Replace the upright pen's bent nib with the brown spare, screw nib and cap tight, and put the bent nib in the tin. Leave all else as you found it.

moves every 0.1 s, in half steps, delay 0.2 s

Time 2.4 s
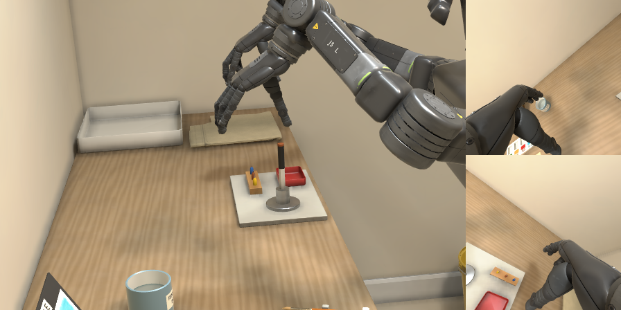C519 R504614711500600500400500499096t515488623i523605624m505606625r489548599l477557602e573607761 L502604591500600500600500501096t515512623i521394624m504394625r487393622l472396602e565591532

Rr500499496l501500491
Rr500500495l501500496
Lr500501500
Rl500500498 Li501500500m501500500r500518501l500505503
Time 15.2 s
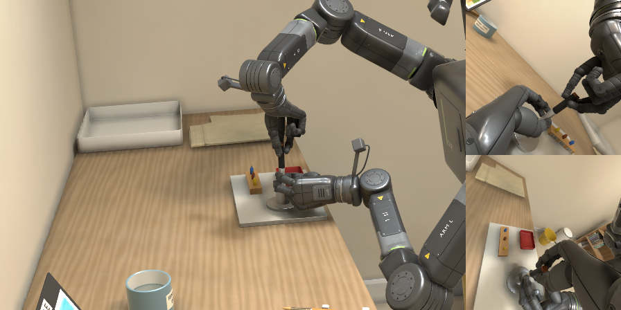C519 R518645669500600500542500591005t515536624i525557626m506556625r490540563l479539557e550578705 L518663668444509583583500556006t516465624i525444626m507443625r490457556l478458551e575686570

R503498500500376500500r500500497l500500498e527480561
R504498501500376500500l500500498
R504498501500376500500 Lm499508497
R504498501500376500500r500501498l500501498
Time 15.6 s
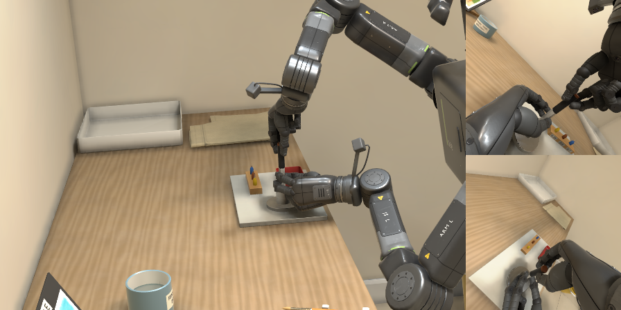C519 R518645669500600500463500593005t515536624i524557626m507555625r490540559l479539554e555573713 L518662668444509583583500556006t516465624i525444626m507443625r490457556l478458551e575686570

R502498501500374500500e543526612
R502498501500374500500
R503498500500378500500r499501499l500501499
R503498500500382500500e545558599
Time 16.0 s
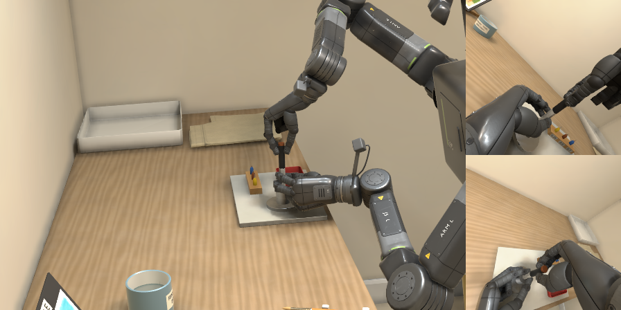C519 R518645669500600500407500536005t515536624i524557626m507555625r491541557l479540552e561575731 L518663668444509583583500556006t516465624i525444626m507443625r490457556l478458551e575686570

R503498500499388502500
R503498500499396502500r500502499l500501500
R503498500499404502500t502512496r500501500
R501498498500430500500t501506499i499496499m500498499
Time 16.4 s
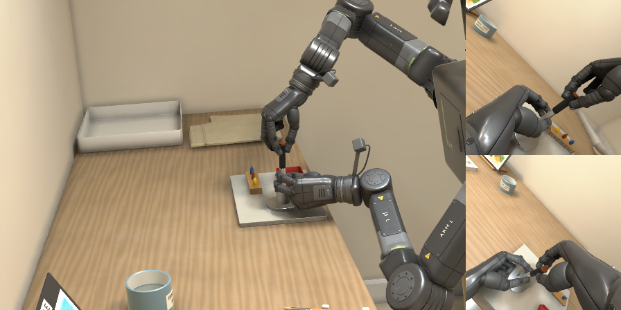C519 R518645670500600500407500462005t515536624i524557626m507556625r490541556l478541551e570585750 L519662668444509583583500556006t516465624i525444626m507443625r490457556l478458551e575686570

Rt500499500i500501500m500501500r500499500l500499500
R503498497500492500500r500499500
Rt500499500i500502500m500502500e503494500
Rt500498500i500502500m500502500
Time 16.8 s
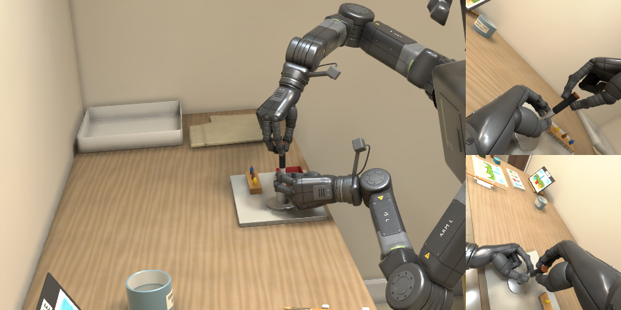C519 R518644670500600500428500430008t514534625i524558626m506556625r490542556l478541551e572593756 L519662668445509583583500556006t516465624i525444626m507443626r490457556l478458551e575686570

Rt500497500i500504500m500504500
Rt501494500i499507500m500508500r500498502l501499502
R501498498t501496499i499505499m500508499r500499506l501499505
Rt501498500m500505500r500499505
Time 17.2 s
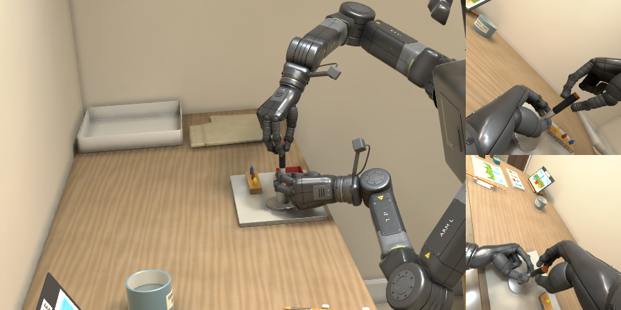C519 R518645670500600499428500431013t514532625i524561626m506560625r490541556l478541551e573592756 L518662668444509583583500556006t516465624i525444626m507443626r490457556l478458551e575686570

Ri500500499m500501500
R500496497m500499500r500500502l500500502
Rr500500502
Rm500499500r500500502l500500502
Rr500500502
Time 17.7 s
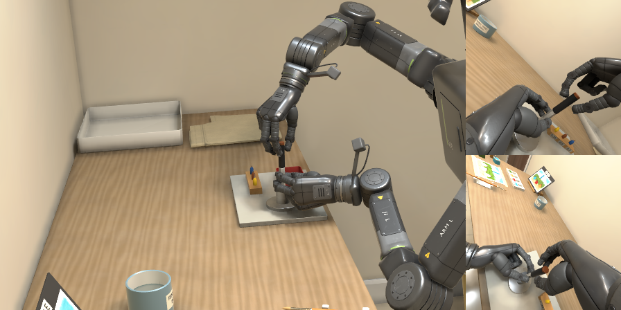C519 R518645670500600500428500431021t515529625i524565625m506566625r490540562l478540556e572592756 L518662668444509583583500556006t516465624i525444626m507443626r490457556l478458551e575686570

Rr500500502l500500502
R503498497500508500500r500500502
R503498497500538500500
R503498497500568500500
R505498497502592501500l501499501
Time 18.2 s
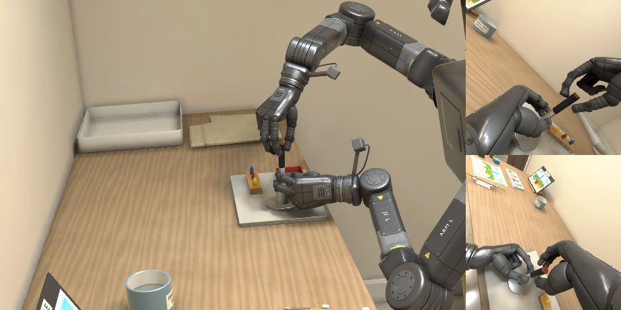C519 R518644670500600499427500431020t515529625i524565625m506565625r490540565l478540559e572592756 L518662668444509583583500556006t516465624i525444626m507443626r490457556l478458551e575686570

R504496495502604501500e471438435
R501496496500614500500
R501496496500620500500e455436394
R501500496500622500500 Lt504478492m499509496
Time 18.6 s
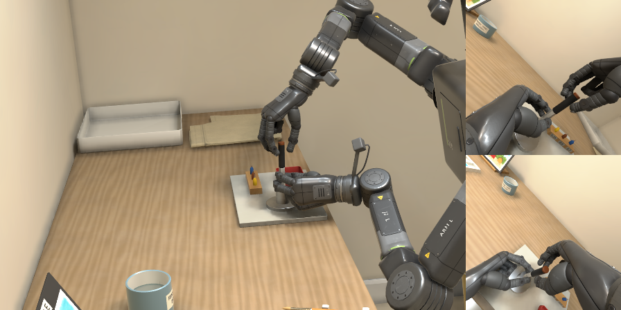C519 R518645669500600500403500477020t515529625i524565625m506565625r490540566l479539560e569584749 L518662668444509583583500556006t516465624i525444626m507443626r490457556l478458551e575686570

R500498497501622498500
R500498497501620498500e460474387
R503498497501622498500
R503498497502622501500
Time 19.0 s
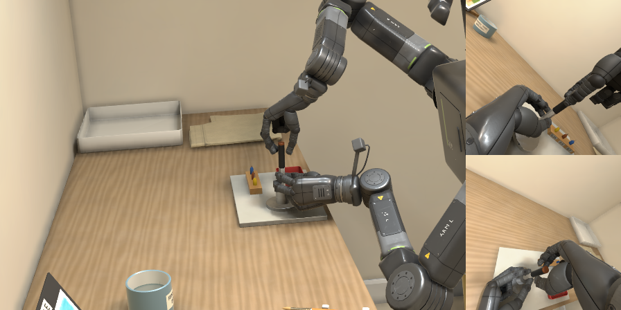C519 R518645669500600499415500552020t515529625i524565625m506565625r490540566l479539560e561574729 L518663668444509583583500556006t516465624i525444626m507443626r490457556l478458551e575686570

R503498497500620500500
R501498498500620500500e472516436
R500498500500620500500
R500498500500620500500
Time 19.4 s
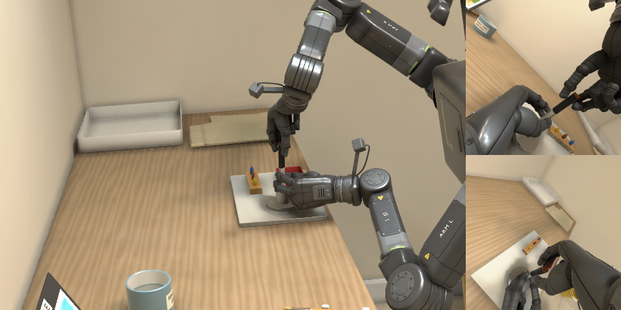C519 R518644669499600500477500597020t515529625i524565625m506565625r490540566l479539560e555573712 L518662668444509583583500556006t516465624i525444626m507443626r490457556l478458551e575686571

R502500501500620500500e479528478
R502498501498620499500
R500498503500620500500
R502498501500602500500t500506499i500496500m500495500
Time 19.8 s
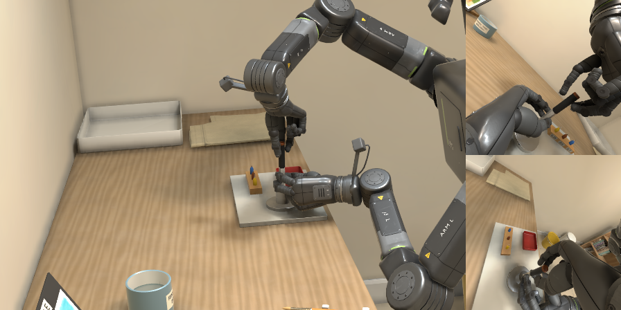C519 R518645669500600500553500585020t515529625i524565625m506565625r490540566l479539560e551578704 L518663668444509583583500556006t516465624i525444626m507443626r490457556l478458551e575686570

R502498501500564500500
R503498500500530500500t500506500i500495500m500495500
R503498500500512500500t500504500i500495500m500495500
R503498500500508500500t500503500i500495500m500495500e503496500
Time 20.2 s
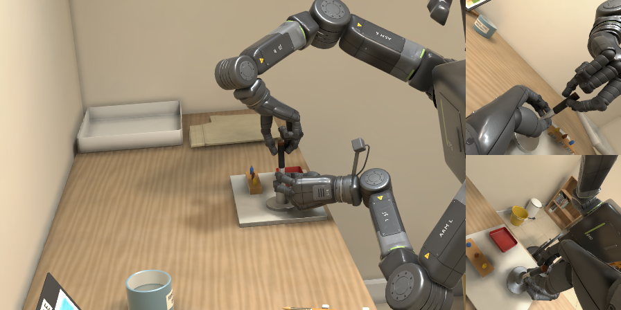C519 R517644669500600500594500535014t515533624i524562625m506561625r490540566l479539560e549581707 L518663668444509583583500556006t516465624i525444626m507443626r490457556l478458551e575686570

R502498501499508502500t500499500i500501500m500495500
R503498500499486502500t500502499i500498499m500499499
R503498500500440500500t501508498i499497499m500499499r500501499l500501499
R503498497500400500500t501511497i499495499m500498498r500500497l501500497
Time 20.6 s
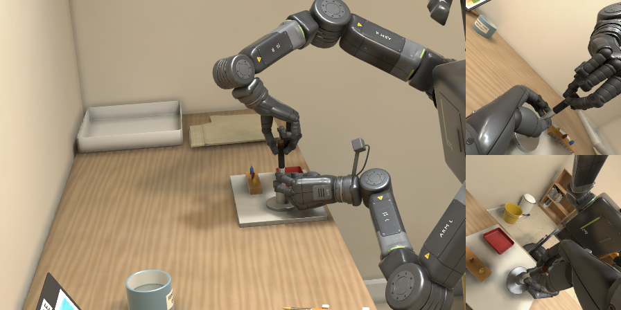C519 R517644669500600500596500528008t515534625i524559626m507556626r490540566l479539560e549580708 L518663668444509583583500556006t516465624i525444626m507443626r490457556l478458551e575686570

R504496495500378500500t501509498e508480478
R503496497502376501500t500509497i499494498m499497498r500500497l501500497
R503496500502376501500i499493498m499496498r500500497l500500497
R503498500500374500500t501511496r500500497e521474528
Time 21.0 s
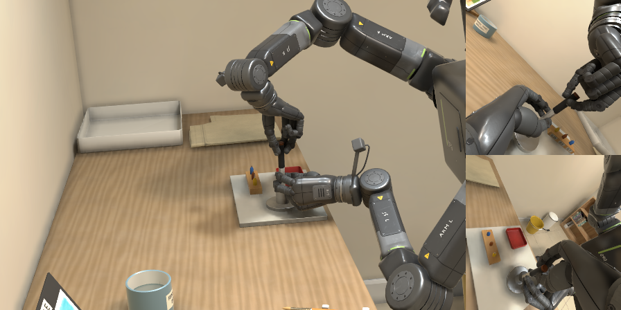C519 R517645669500600499569501573006t515536624i524559626m507557625r490540564l479539558e550579705 L518663668444509583583500556006t516465624i525444626m507443626r490457556l478458551e575686570

R504498501500376500500r500500497l500500498
R503498500500376500500t502510497r500500497l500501498
R503498500500376500500i498493497l500501498
R503498500500376500500e533496586
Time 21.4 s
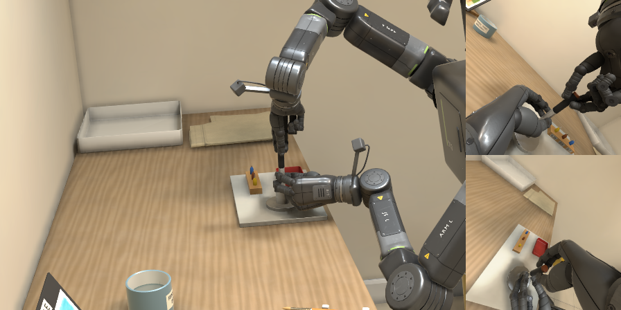C519 R518644669500600500494500600005t515537624i524559626m506556625r490540560l479539555e554574709 L518662668444509583583500556006t516465624i525443626m507443626r490457556l478458551e575686571

R504498501500376500500r500501498l500501498
R504496501500376500500
R502498501499376502500e544540616
R502498501499378502500r499502499l500501499
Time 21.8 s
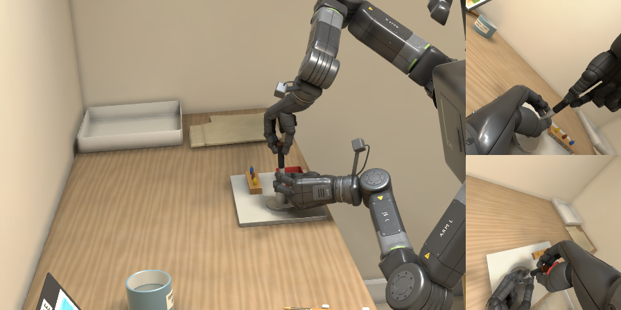C519 R518644669501600500423501564006t515537624i524559625m506556624r491540558l479540552e560573725 L518662668444509583583500556006t516464624i525443626m507443626r490457556l478458551e575686570

R503498500499382502500 Lt502479491m499509495
R503496500502386501500
R503498500502394501500e531556564
R501498498500402500500
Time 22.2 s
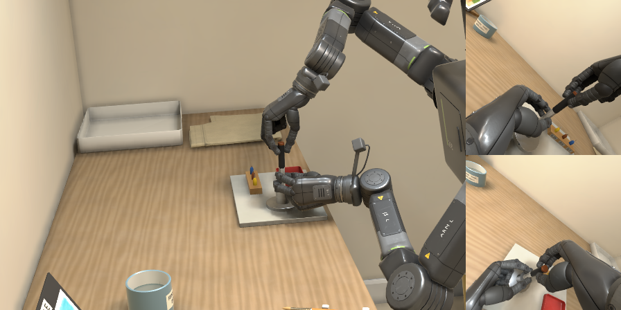C519 R518644669500600500400500490006t515537624i524559625m506556624r490542556l478542551e568582746 L518662668444509583583500556006t516464624i525443626m506443626r490457556l478458551e575686570

R501496498499426502500t501505498i499497499m500498499
R501496498499462502500t501500500i500500501m500500501
R501498498499492502500t500499500i500501500m500501500
R503498497500506500500t500499500i500502500m500502500
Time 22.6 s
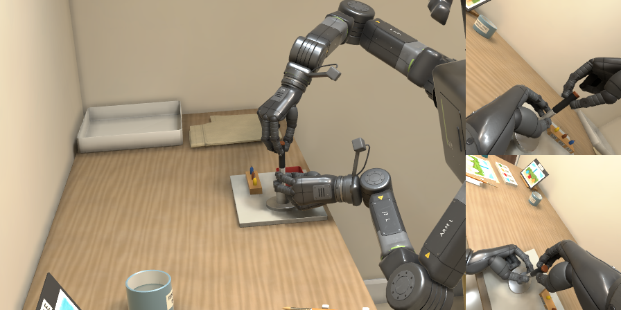C519 R518644670500600500425500434006t515536624i524559625m506556624r490542556l478542551e572591756 L518662668444509583583500556006t516464624i525444626m506443625r490457556l478458551e575686570

R503498497500526500500t500498500i500502499m500503499e500480490
R503498497501556498500t500498500i500503500m500504500
R503498497501584498500t500495500i500503500m500506500r500500503l500499503
R503498497502604501500r500499504
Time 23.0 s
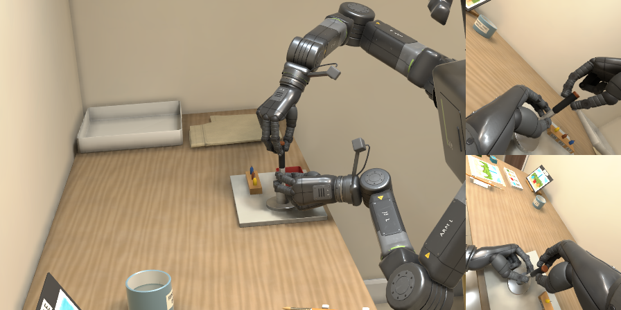C519 R518644670500600499425500434010t515534624i524561625m506558625r490542556l478542551e572591756 L518662668444509583583500556006t516465624i525444626m506443625r490457556l478458551e575686570

R501496496502614501500r500497504l501498506
R501496496502618501500i500501500m501501501r500499505
R501496496500620500500l500500503
R501498496500622500500r500500504l500500502
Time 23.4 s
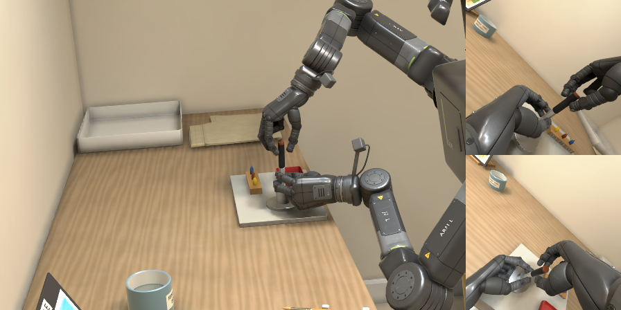C519 R518644669500600500400500490019t514529624i524564625m506564625r490541560l478540554e568582746 L518662668444509583583500556006t516465624i525444626m506443625r490457556l478458551e575686570

R501498496500622500500r500500502l500500502
R503498497501620498500r500500502l501499502e462482394
R501498498501620498500r500500502e472486402
R501498498503620500500e477492409
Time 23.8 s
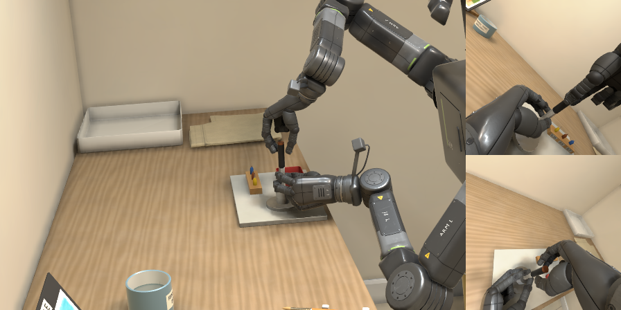C519 R518644669500600499422500563020t514529624i524564625m507564626r490540564l478540558e559575727 L518662668444509583583500556006t516465624i525444626m506443625r490457556l478458551e575686571

R501498498502620501500
R501498498500620500500
R500498500500620500500e478524461
R500498500500620500500
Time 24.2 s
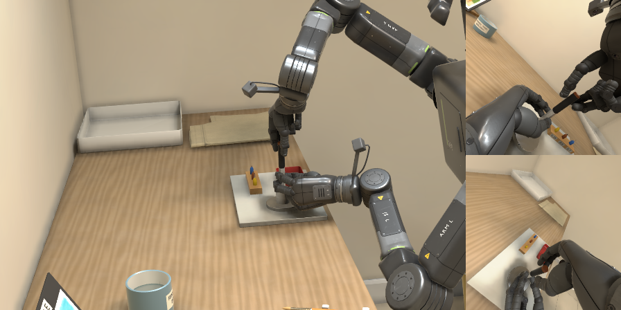C519 R518644669500600500489500599020t514529624i524564625m507564626r490540566l479539559e554573710 L518662668444509583583500556006t516465624i525444626m506443625r490457556l478458551e575686571

R500498500500620500500
R502500501500620500500e488524505
R500498503500614500500t501503500i500497500m500497500
R502498501500580500500t501505500i500495500m500494500
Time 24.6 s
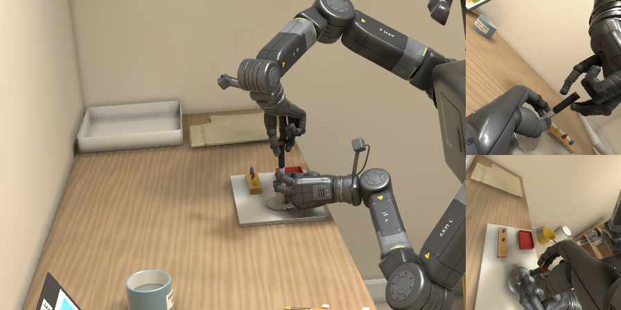C519 R517644669500600500563500578020t514529624i524564625m507564626r490540566l479539559e550578704 L518662668444509583583500556006t516465624i525444626m506443625r490457556l478458551e575686570

R502496501500542500500i500495500
Rt500504500i500495500m500494500
R503498500t500504500i500494500m500494500
Rt500504500i500499500m500494500
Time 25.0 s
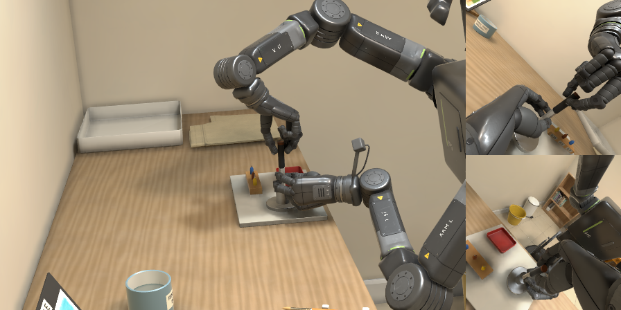C519 R517644669500600500594500533012t515533624i524560626m507559626r490540566l479539559e549581707 L518663668444509583583500556006t516465624i525444626m506443625r490457556l478458551e575686570

Rt500503499i499498499m500498499r500500499
Rt501508497i499497498m499498497r500500498l500500498
R501500498499476502500i499495498r500500497
R501498498499434502500t501509497i499494498m499496498r500500497l501500497
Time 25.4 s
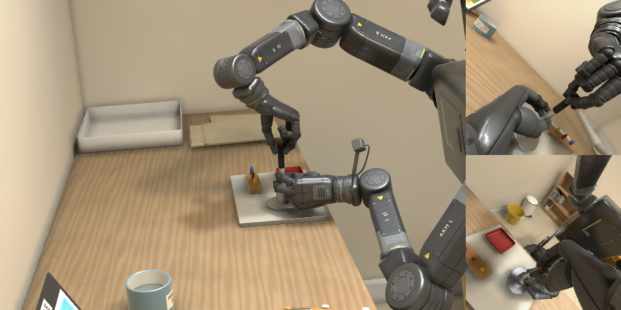C519 R517644669500600500595500532008t515534625i524559626m507556626r490540566l479539559e549580707 L518663668444509583583500556006t516465624i525444626m506443625r490457556l478458551e575686570

R504498498500396500500t500508498m500496499r500500497e505484475
R505496497500380500500t500509498i499493498r500500497l501501497
R504496498500378500500t500510497m500496499r500500497
R503498500500376500500t501511497i499492498r500500497l500500498e519474515
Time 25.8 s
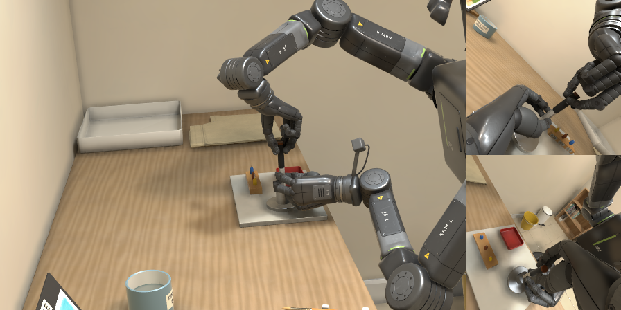C519 R517644669500600499577501563006t515536624i524558625m506555625r490540563l479539557e550579705 L518662668444509583583500556006t516465624i525444626m506443625r490457556l478458551e575686570

R503498500502378501500t501511496m500495498r500501497l500500498
R504498498502378501500l500500498
R504498498500378500500r500501498l500501498
R503498500500378500500e530488577
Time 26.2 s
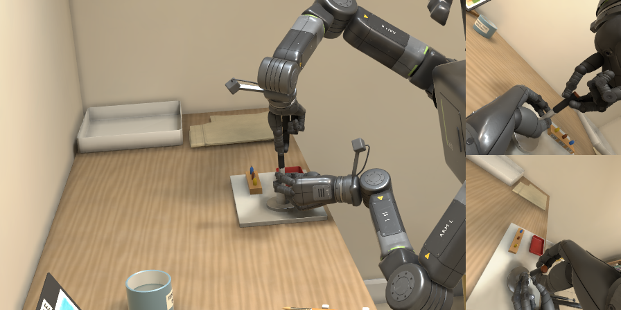C519 R518644669500600500509500600005t515536624i525558626m506555625r490540559l479540554e553574707 L518663668444509583583500556006t516464624i525443626m506443625r490457556l478458551e575686570

R502498501500378500500
R504498501500376500500t502511497r500501499l500501499
R504498501500376500500
R502498501500378500500e544542616
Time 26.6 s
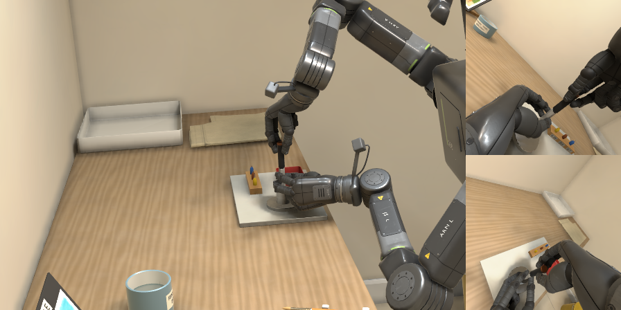C519 R518644669500600500435500576005t515536624i525557626m506555625r490541557l479540552e559572721 L518662668444509583583500556006t516464624i525443626m506443625r490457556l478458551e575686570

R502498501500380500500r499501499
R502498501500384500500
R503498500499388502500e541560583
R500498500499396502500
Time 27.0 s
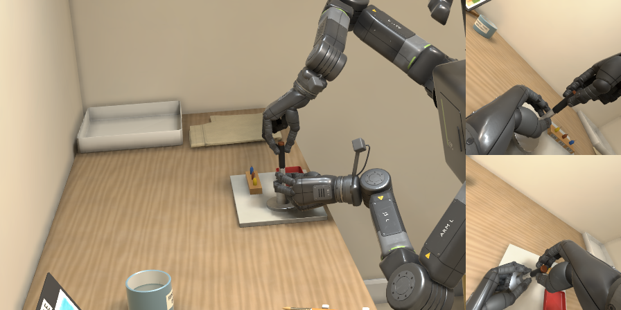C519 R518644669501600500400501506005t515536624i525557626m506555625r490542557l478541551e566579742 L518663668444509583583500556006t516464624i525444626m506443625r490457556l478458551e575686570

R501498498499402502500m500496498r500501500
R501498498499432502500t501505499i499497499m500498499 Lt502480492i496514494m499509496
Rt500499500i500501500m500501500r500499500
R503498497500496500500r500499500
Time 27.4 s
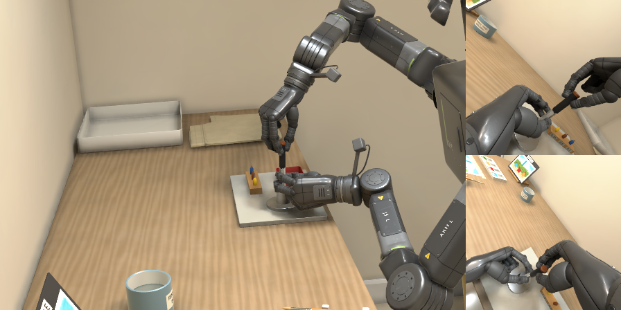C519 R518644670500600500419500441005t515536624i525557626m506555625r490542556l478541551e572590755 L518662668444509583583500556006t516464624i525444626m506443625r490457556l478458551e575686570

R503498497501508498500t500499500i500502500m500502500 L501498498
R501498498501532498500t500498500i500503500m500503500
R503498500502564501500t500496500i500504500m500504500e498458477
R503498497502590501500t501494500i500506500m500509500r500500503l500500503
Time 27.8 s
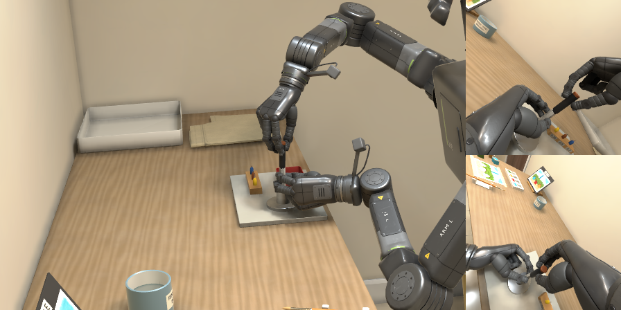C519 R518644669500600499427500432009t514533625i525559626m506556625r490542556l478541551e572592756 L518662668444509583583500556006t515465624i523444626m505443625r490457556l478458551e575686570

R504496495502604501500t501497500i499504500m500506500r500499504l500499503
R501496496500592500500t501507500i499493500m500495500r500499509l501498508
R500496497499560502500t500507500i499493500m500495500
R501498498500528500500t500507500i500493499m500495500
